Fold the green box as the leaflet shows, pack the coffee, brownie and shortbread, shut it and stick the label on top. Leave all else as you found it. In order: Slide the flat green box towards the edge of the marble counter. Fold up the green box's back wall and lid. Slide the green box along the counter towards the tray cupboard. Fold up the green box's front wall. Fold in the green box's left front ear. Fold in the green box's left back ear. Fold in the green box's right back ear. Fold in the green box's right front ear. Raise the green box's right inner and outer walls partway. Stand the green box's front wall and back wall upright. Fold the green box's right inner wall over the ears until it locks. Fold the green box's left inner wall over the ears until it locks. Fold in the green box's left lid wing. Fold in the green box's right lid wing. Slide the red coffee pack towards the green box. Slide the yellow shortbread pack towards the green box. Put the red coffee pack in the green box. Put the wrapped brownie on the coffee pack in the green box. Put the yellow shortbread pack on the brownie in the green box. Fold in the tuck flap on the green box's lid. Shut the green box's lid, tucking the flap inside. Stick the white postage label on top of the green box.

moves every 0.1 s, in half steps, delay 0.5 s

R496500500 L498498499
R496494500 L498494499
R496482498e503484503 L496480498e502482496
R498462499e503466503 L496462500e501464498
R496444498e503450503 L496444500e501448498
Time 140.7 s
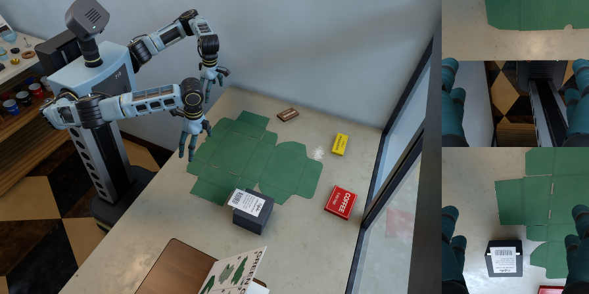C548 R483701434500600500547500588111t519434631i519566631m481566631r481434631e408659429 L494711524500600500453500412112t519566631i519434631m481434631r481566631e470669596

R496434500e504446506 L496434500e502442496
R496434500e504446506 L497434501e500442496
R496440500e504448506 L498438499e502442496
R496446500e503450503 L498446499e502446496
R496454500e503452499 L498454499e501450498
R496468498e502462496 L498468499e503460499
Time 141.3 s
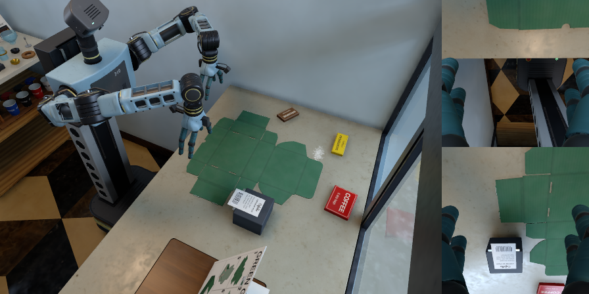C548 R483695434500600500547500588111t519434631i519566631m481566631r481434631e408654429 L494706524500600500453500412112t519566631i519434631m481434631r481566631e470664596

hold
R496496498
hold
hold
L496498500
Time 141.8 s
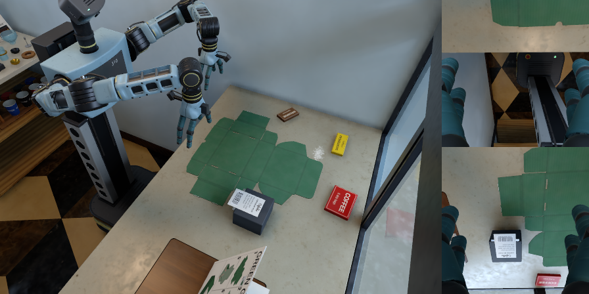C548 R483683434500600500547500588111t519434631i519566631m481566631r481434631e408643430 L494693524500600500453500412112t519566631i519434631m481434631r481566631e470652596

hold
B501499500
B504490501
B510478503
B514469505
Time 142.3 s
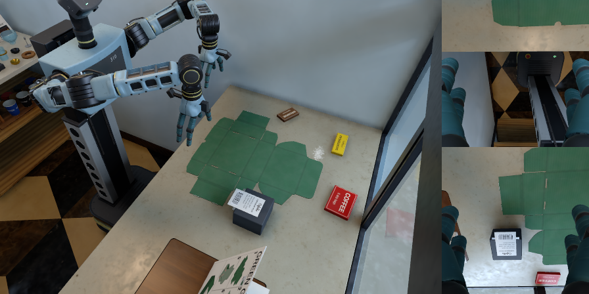C548 R483681434500600500547500588111t519434631i519566631m481566631r481434631e408640429 L494691524500600500453500412112t519566631i519434631m481434631r481566631e470649596

B513471504
B508482502
hold
hold
hold
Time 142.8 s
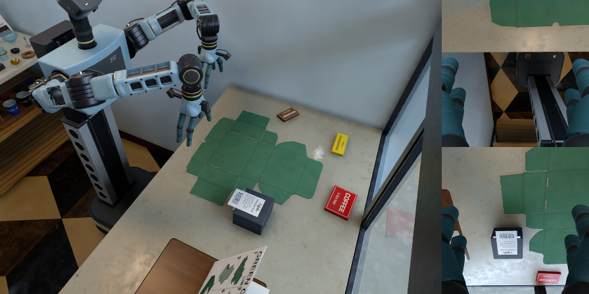C548 R483681432500600499546501589111t519434631i519566631m481566631r481434631e408640424 L494692522500600499454499411112t519566631i519434631m481434631r481566631e469649591

hold
hold
hold
hold
hold
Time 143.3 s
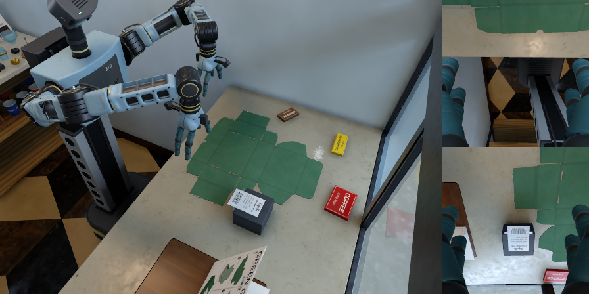C548 R483681422500600500546500589111t519434631i519566631m481566631r481434631e408639416 L493691512500600500454500411112t519566631i519434631m481434631r481566631e468650584

hold
hold
hold
hold
R496488498t500502500i500498500m500498500r500502500 L496486498t500498500i500502500m500502500r500497500
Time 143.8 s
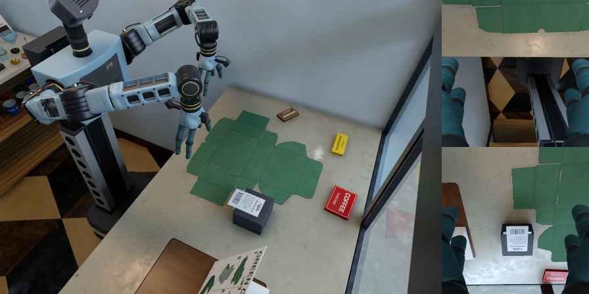C548 R483681421500600500546500589111t519434631i519566631m481566631r481434631e408640416 L493691511500600500454500411112t519566631i519434631m481434631r481566631e468649584

R496478500t500505500i500495500m500495500r500505500 L496476500t500488500i500512500m500512500r500488500
R495478502 Lt500488500i500512500m500512500r500488500
Rt500504500i500496500m500496500r500504500 L497486501t500489500i500511500m500511500r500489500
R496494500t500504500i500496500m500496500r500504500 Lt500489500i500511500m500511500r500489500
Rt500504500i500496500m500496500r500504500 Lt500489500i500511500m500511500r500489500
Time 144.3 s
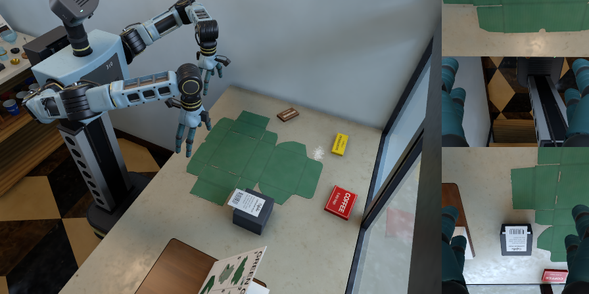C548 R484681422500600500546500589111t519434631i519566631m481566631r481434631e408640416 L493691512500600500454500411112t519566631i519434631m481434631r481566631e468649584

Rt500504500i500496500m500496500r500504500 Lt500489500i500511500m500511500r500489500
Rt500504500i500496500m500496500r500504500 Lt500489500i500511500m500511500r500489500
Rt500504500i500496500m500496500r500504500 Lt500490500i500511500m500511500r500489500
Rt500504500i500496500m500496500r500504500 Lt500495500i500504500m500504500r500496500
R494498499t500504500i500496500m500496500r500504500 L494498499t500497500i500504500m500504500r500495500
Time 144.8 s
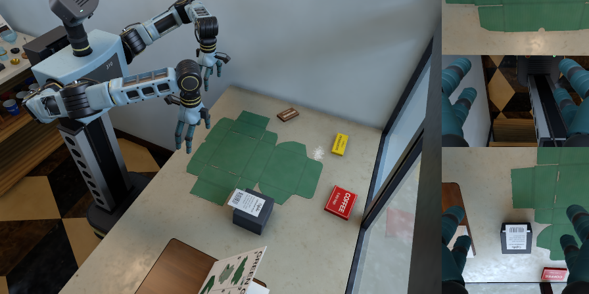C548 R483678422500600500546500589102t519441631i519560631m481560631r481440631e408639417 L493688512500600500454500411086t519550631i519448631m481448631r481551631e468649583

Rt500504500i500496500m500496500r500504500 Lt500498499i500503499m500503499r500497499
Rt500504500i500496500m500496500r500504500 Lt500493498i500511498m500511498r500489498
Rt500504500i500496500m500496500r500504500 Lt500497499i500504499m500504499r500496499
Rt500504500i500496500m500496500r500504500 Lt500502500i500500501m500500501r500501500
Rt500504500i500496500m500496500r500504500 Lt500504501i500497501m500497501
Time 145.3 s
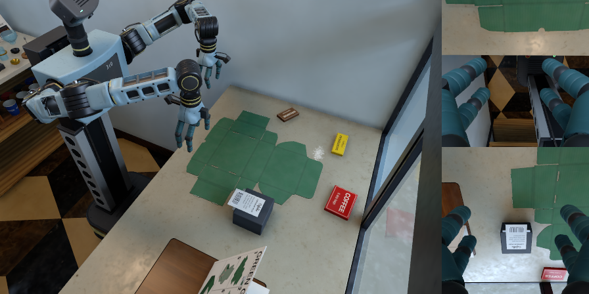C548 R483678422500600500546500589089t519447631i519553632m481553632r481447632e408639417 L493688512500600500454500411055t519534631i519463632m481463632r481536632e468649583

Rt500504500i500496500m500496500r500504500
Rt500504500i500496500m500496500r500504500
Rt500504500i500496500m500496500r500504500
Rt500505500i500496500m500496500r500504500
Rt500505500i500496500m500496500r500504500
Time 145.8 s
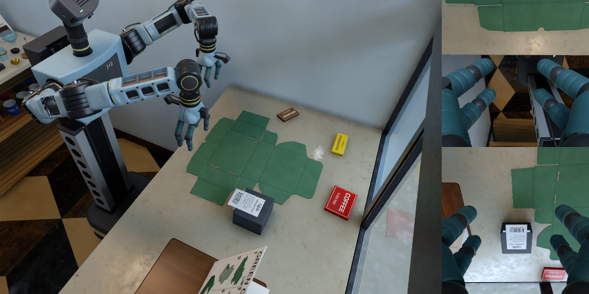C548 R483678422500600500546500589078t519454631i519548631m481548631r481452631e408639417 L492688512500600500454500411045t519531630i519469631m481469631r481530630e468649583

Rt500505500i500496500m500496500r500504500
Rt500505500i500496500m500496500r500504500
Rt500505500i500496500m500496500r500504500
Rt500505500i500495500m500495500r500505500
Rt500505500i500495500m500495500r500505500
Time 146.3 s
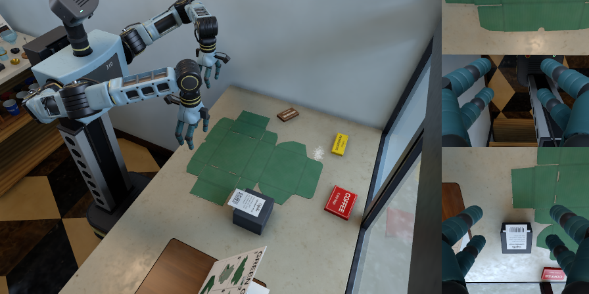C548 R483678422500600500546500589066t519460631i519542631m481542631r481458631e408639417 L492688512500600500454500411050t519533631i519467631m481467631r481533631e468649583

Rt500505500i500495500m500495500r500505500
Rt500505500i500495500m500495500r500505500
Rt500506500i500495500m500495500r500505500
Rt500506500i500495500m500495500r500505500
Rt500506500i500494500m500494500r500506500
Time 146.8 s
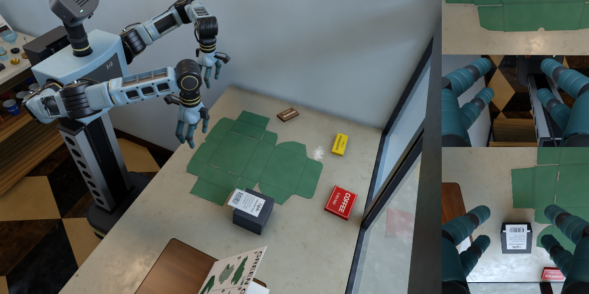C548 R483678422500600500546500589053t519468631i519537631m481537631r481463631e408639417 L492688512500600500454500411050t519533631i519467631m481467631r481533631e468649583

Rt500506500i500494500m500494500r500506500
Rt500506500i500494500m500494500r500506500
Rt500506500i500494500m500494500r500506500
R497502501501498498500t500506500i500494500m500494500r500506500
R508516508504490495500t500506500i500494500m500494500r500506500
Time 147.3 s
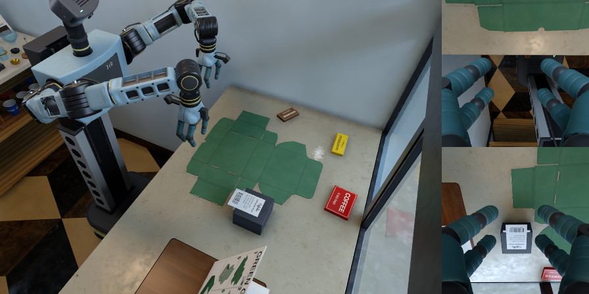C548 R483678422500600500546500589037t519476631i519530632m481530632r481470632e408639417 L492688512500600500454500411050t519533631i519467631m481467631r481533631e468649583

R526538520512476488500t500506500i500494500m500494500r500506500
R550566540520458478500t500506500i500494500m500494500r500506500
R572592560529442465500t500506500i500494500m500494500r500506500
R589610581535430450500t500505500i500494500m500494500r500506500
R599616598538422434500i500494500m500494500r500506500
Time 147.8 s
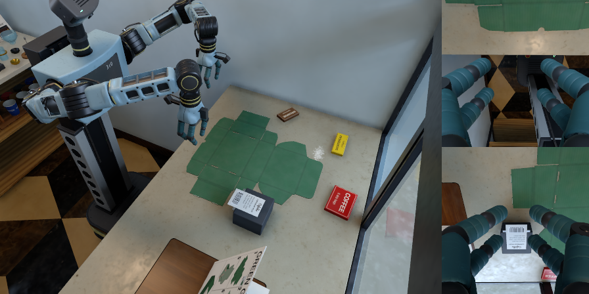C548 R483678423500600500546500589019t519486631i519521632m481521632r481479632e408639417 L493688512500600500454500411050t519533631i519467631m481467631r481533631e468649583

R603612613539420417500i500494500m500494500r500506500
R604598616535426400500i500494500m500494500r500506500
R597578606531440385500t500504498i500493497m500494497r500506497
R589556581522460374500i500493497m500495497r500505497
R577536545511486371500t500503498i500495497m500497498r500503498
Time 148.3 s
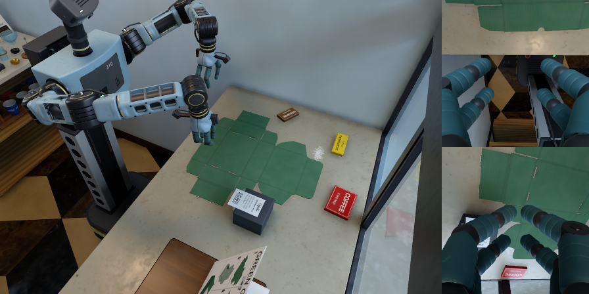C548 R495692432514597517515481597001t519495632i519513632m481513632r481487632e411648414 L493688512500600500454500411050t519533631i519467631m481467631r481533631e468649583

R559524500498512375500t500504498i500494497m500496498r500504498e460644487
R538520458485536384500e450636493
R518522420474554401500e444626499
R495528393467568422500t500503499e440616507
R475532382463572440500i500495498e441604511
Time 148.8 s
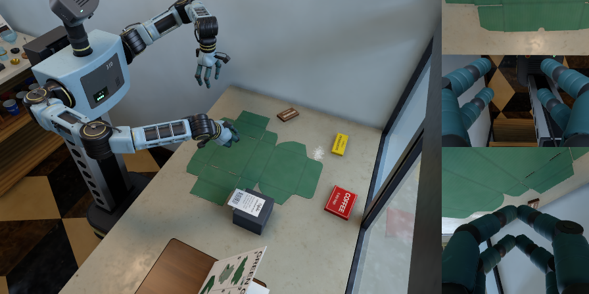C548 R518711456554564555448474581000t519496631i519508632m481506631r481494631e412673409 L493688512500600500454500411050t519533631i519467631m481467631r481533631e468649583

R462536383463572460500e444588513
R456536397467564475500t500503498e452570514
R460530417476552485500e464550513
R470522445484534493500e477532512
R482512470491518496500t500502499e490516509
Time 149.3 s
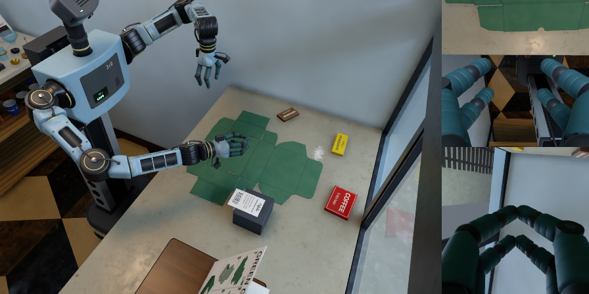C548 R528716448593509535464522591000t519496631i519508631m481506631r481494631e403699407 L492688512500600500454500411050t519533631i519467631m481467631r481533631e468649583

hold
R495500496i500496498
hold
hold
L496498498
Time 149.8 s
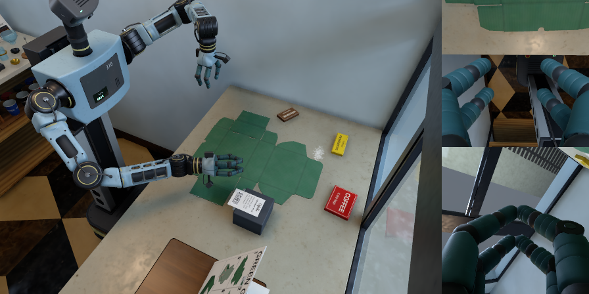C548 R521722426600493494509545589000t519496631i519508631m481506630r481494631e393713409 L492688512500600500454500411050t519533631i519467631m481467631r481533631e468649583

L492504488494494504500
L485512465481486513500
L475522437465472526500
Rt500502499 L466524409449456541500
L459518384437438558500
L463500366429418578500
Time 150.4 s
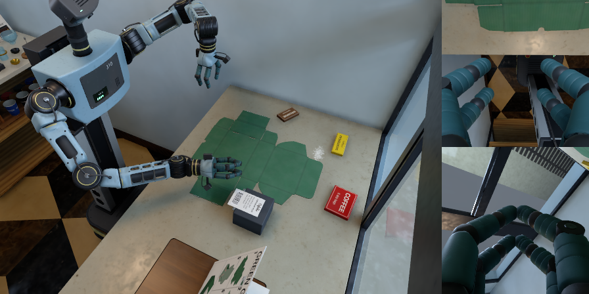C548 R520723425599492491512547588000t519495631i519508631m481506630r481494631e393714409 L492688512500600500454500411050t519533631i519467631m481467631r481533631e468648583

Rm500497499r500503499 L481478359423398600500
L517454363423380621500e507576514
Rt500502499 L567440383425368640500e499578522
Rm500497498r500503498 L623442419431360657500e496580524
L675464465434358670500e490576524
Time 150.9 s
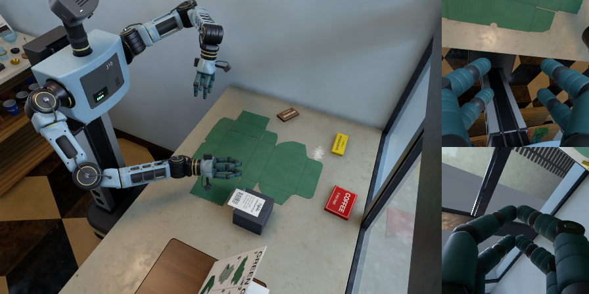C548 R520723425599492491512547588000t519495631i519508631m481506630r481494631e393714409 L486692495479592467485464408050t519533631i519467631m481467631r481533631e470653583

L713502517434358674500e483574530
L727552569438360671500e478570530
Ri500497498 L721598615442364662500
L690632645446372647500
L649650657453382626500
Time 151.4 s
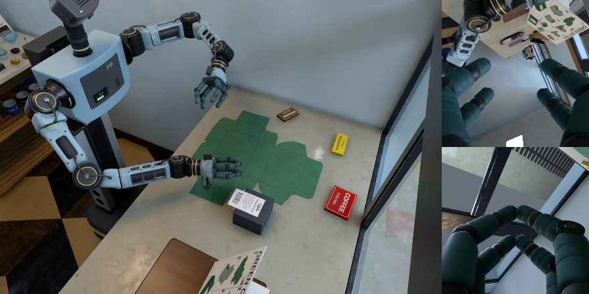C548 R520723425599492491512547588000t519495631i519508631m481507630r481493630e392714409 L497682468480532407590468469050t519533631i519467631m481467631r481533631e471667586

L605650653460396605500
L566632634469414580500
L537600604479436557500
L517562566489460535500
L505530533495478517500
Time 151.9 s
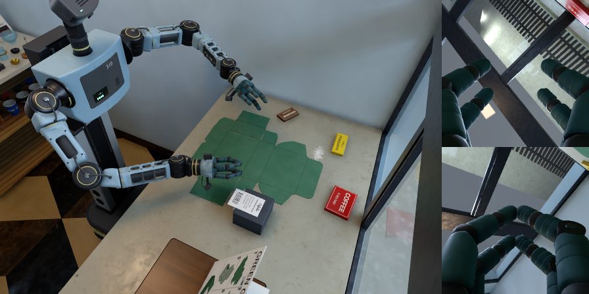C548 R520723425599492491512547588000t519495631i519508631m481507630r481493630e392714409 L542695486555510417550575543050t519533631i519467631m481467631r481533631e467680592

hold
hold
hold
R491502500509508508500 L501502503488488512500
R485506500521516518500 L504504506476476524500
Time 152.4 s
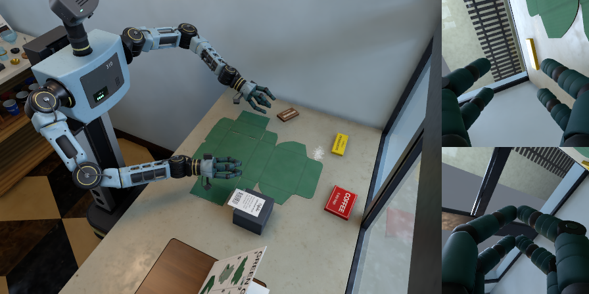C548 R520723425599492491512547588000t519495631i519508630m481507630r481493630e393714409 L555718509580532448487592536050t519533631i519467631m481467631r481533631e463685595

R478512501529522528500 L507506510468466534500
R473516501535524535500 L509506510465462535500
R471518501539526541500 L509506510462460536500
R471520501542528543500 L509508510462460536500
R471522501543530545500 L510506511462460536500
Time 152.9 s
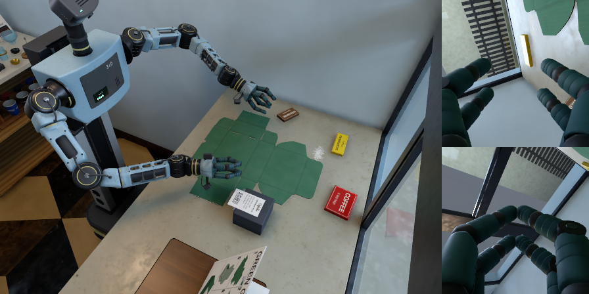C548 R520723425599495488513545588000t519495631i519508630m481507630r481493630e392714409 L556720511581534452480593532050t519533631i519467631m481467631r481533631e463686595

R471522502543530545500 L511506509464460537500
R471520502543530545500 L510506511464462537500e514502478
R471520502542530543500r500504499 L509506510462462536500e513500480
R470518498542530543500 L509504510462460536500
R472518499541528542500 L509506510462460536500
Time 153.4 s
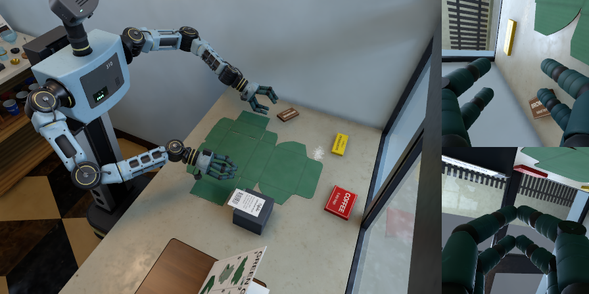C548 R514728424593525473521525595000t519495631i519508630m481507630r481493630e393711407 L558722513582544464452588497050t519533631i519467631m481467631r481533631e465687592

R478512499530520531500m500496499 L511504509464460537500
L510506511464462537500
Rm500496499 L510506511464462537500
L510506511462462536500
L510504511462462536500
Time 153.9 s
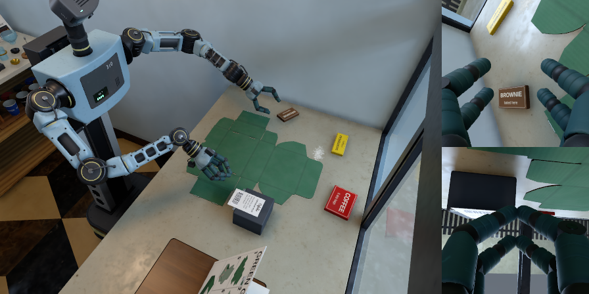C548 R508733424572562468537505593000t519495631i519508630m481507630r481494630e399709410 L561724516578557473437566459050t519533631i519467631m481467631r481533631e467688589

L510506511462460536500
L510506511464460537500
L510504511466462533500
L506502507476474524500
hold
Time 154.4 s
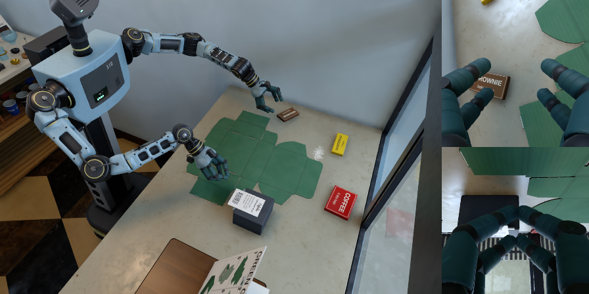C548 R506734425563572470543500590000t519495631i519508630m481507631r481494630e401708412 L564726519567570476440533428050t519533631i519467631m481467631r481533631e470689584

hold
L497498501
hold
hold
R514526493498500495500 L504540491
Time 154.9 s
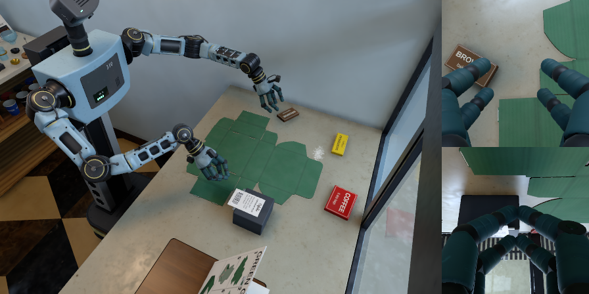C548 R506734425563572470543500590000t519495631i519508630m481507631r481494630e401707412 L566727521556579474456501410050t519533631i519467631m481467631r481533631e472690578

R531554485496502489500 L511580485e503522469
R541576481493502486500r500503499 L511614485e502532461
R546578479491500485500 L506618492
R546560479 L499594497
R543538482497498492500 L496564500
R530518487 L496530500
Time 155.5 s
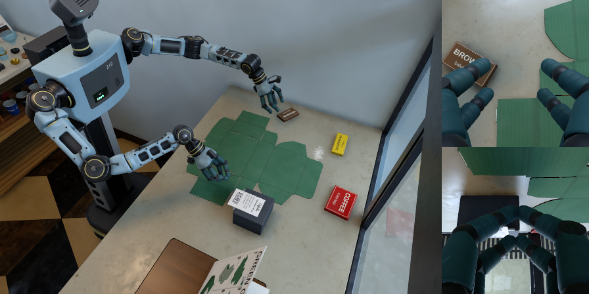C548 R508736424564571470543500590000t519495631i519508630m481507631r481494630e402708412 L567731520555579474457500410050t519533631i519467631m481467631r481533631e472690577

R514508493 L496512500
R503512497 L496510498
R498520499 L496514498
R498520499
R500512500 L497516501
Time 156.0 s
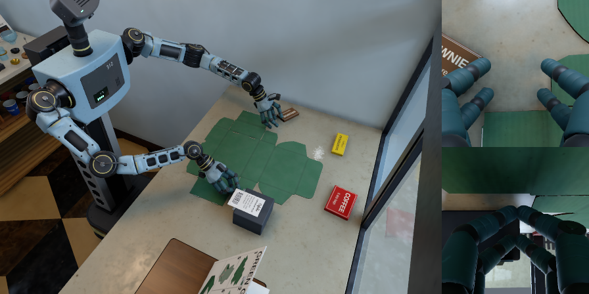C548 R518750420569565467544500590000t519495631i519508630m481506631r481493631e405709419 L568751519555579474457500410050t519533631i519467631m481467631r481533631e472696571

R500510500t500504498i500493497m500494497r500507497
Rt500509496i500486494m500487493r500514493 Lr500501501
Rt500512494i500481491m500482490r500518490
Lm500501500
R500506500 L495512498
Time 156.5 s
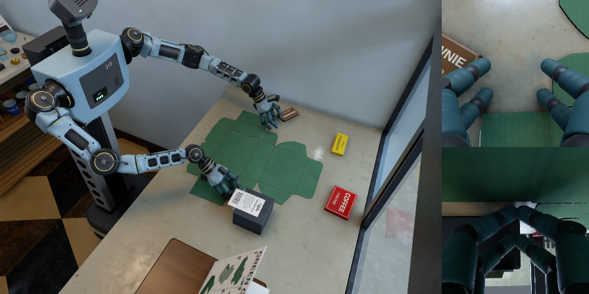C548 R519752419570564467543499590000t518495630i519508630m481506631r481493631e406709421 L568752519556579474457501410050t519533631i519467631m481466631r481533630e472697570

R500502504 L488508493r500501501
R498500510t500512494i500481491 L482506492
R494500513 L478506495
R473500521 L464506508m500503500r500504501
R442500533500502500500e464522473 L439506525r500506501
R417502540r500517491 L417506535m500503500
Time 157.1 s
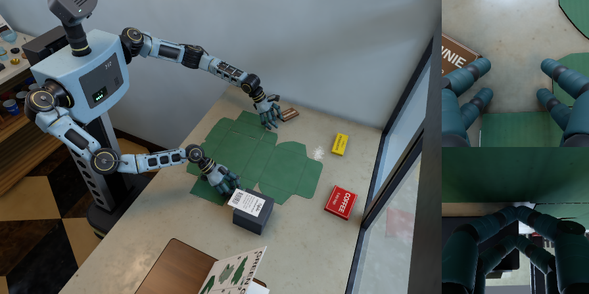C548 R519752419570564467543499590000t518496630i519507630m481505630r481495630e407709422 L568752519556579474457500410050t519533631i519467631m481466631r481532631e472698570

R405502543 L404506539502502501500r500506501
R406502540 L406506535
R412502531 L411506529m500500501r500506501
R418502523 L419506521m500499500r500506501
R423502516 L424506514501502503500m500498500r500507501
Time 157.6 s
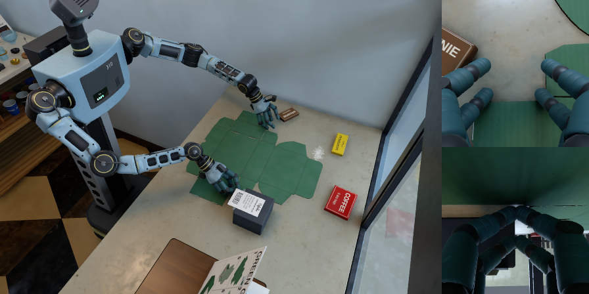C548 R516752423569564467543500590000t518496630i519506630m481505630r481495630e404711420 L563752519556579474457500410050t519533631i519467631m481467631r481531631e469698576

R427502512499502502500 L427506507
R432502505 L432506501
R438502497 L438506492502502501500e489484521
R443504490502502501500 L443506486r500507500
R446504483t501507497i500491496m500491496r500509496 L446506478502502501500r500508500
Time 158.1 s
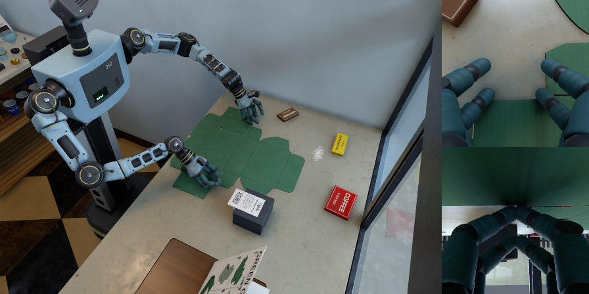C548 R498752430569564466544500590000t518496630i519506630m481505630r481495630e392717412 L545752526556578473457500410050t519533631i519467631m481468631r481532631e461695594

R450504476t500502499i500497498m500498499r500502499 L451506472
R454504466500502500500t500502499 L455506463r500509501
R455504458t500507497i500489495m500491496r500509496e457484468 L458506457502502501500m500501500r500508501
R462502457t500512494i500482491m500483491r500516491 L463506455
R469502460t500512494i500481490m500482490r500518490 L470506458m500502500r500509501
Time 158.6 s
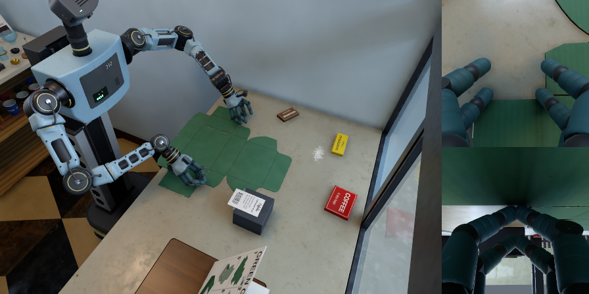C548 R484752431569564466545500589000t518496630i519506630m481505630r481495630e382720408 L533752526556578473456500410050t519533631i519467631m481467631r481531631e457691600

R480502471m500483491 L480506467500502500500m500501500
R488502482r500517491 Lr500510501
Rt500512494i500481490m500483491
Lr500511501
hold
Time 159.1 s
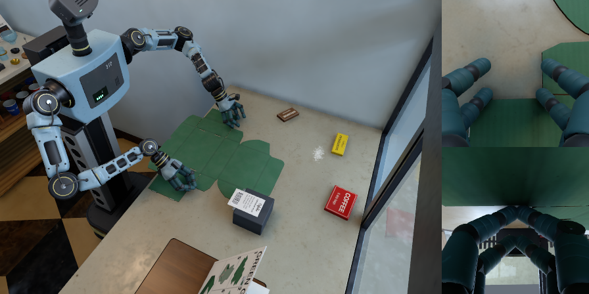C548 R475752425569564465545499589000t518496630i519507630m481506630r481494630e373718401 L524752520555579473455501411050t519533631i519467631m481466631r481532631e457692600

hold
Rt500509496i500485493m500487493r500513493 Lr500512501 B496500500
Rt500502499i500495498m500497498r500503498 B485500500
Rt500501499i500496498m500498499r500502499 Lm500502500 B474500500
Rt500504498i500493497m500495497r500505497 B472500501
